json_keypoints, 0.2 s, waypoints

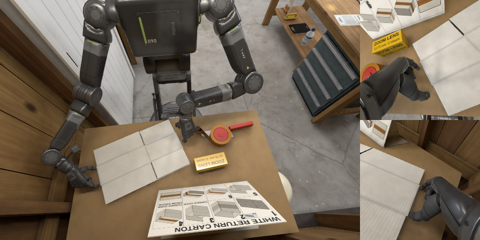R 522 -387 14, -13 32 -94, 93 37 0, 50, tips 16 2 124, 15 90 125, 6 44 75, -10 40 66, -22 39 60. L 330 43 44, -25 -28 -93, -87 -35 34, 49, tips 15 -3 124, 15 -90 125, 6 -43 75, -10 -40 66, -21 -39 60. Base. Camera 677 61 874, -46 -2 -89, 5 100 -4
{"right": {"points": [537.6, -425.5, 126.4, 489.9, -400.1, 13.7, 555.0, -374.2, 13.8], "thumb": [16.1, 2.0, 123.9], "index": [15.4, 90.4, 124.9], "middle": [6.1, 43.5, 74.7], "ring": [-10.0, 39.8, 66.3], "little": [-21.7, 39.4, 59.7]}, "left": {"points": [360.1, 77.4, 155.3, 300.2, 31.3, 55.9, 360.2, 55.6, 32.4], "thumb": [15.4, -3.0, 124.1], "index": [15.4, -90.4, 124.9], "middle": [6.0, -43.3, 74.7], "ring": [-9.8, -39.8, 66.4], "little": [-20.9, -39.3, 59.9]}, "base": [0.0, 0.0, 0.000]}

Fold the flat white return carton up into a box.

{"right": {"points": [536.4, -425.3, 126.9, 489.3, -399.5, 14.2, 553.3, -374.0, 14.4], "thumb": [15.3, 3.0, 124.0], "middle": [6.1, 44.3, 74.3], "ring": [-10.1, 39.7, 66.3], "little": [-21.5, 39.5, 59.7]}, "left": {"points": [360.6, 76.9, 155.1, 300.6, 30.9, 55.7, 360.6, 55.2, 32.2], "thumb": [15.3, -2.9, 124.0], "middle": [6.8, -43.3, 74.3], "ring": [-9.9, -39.7, 66.3], "little": [-20.6, -39.3, 60.1]}, "base": [-0.1, 0.0, 0.000]}
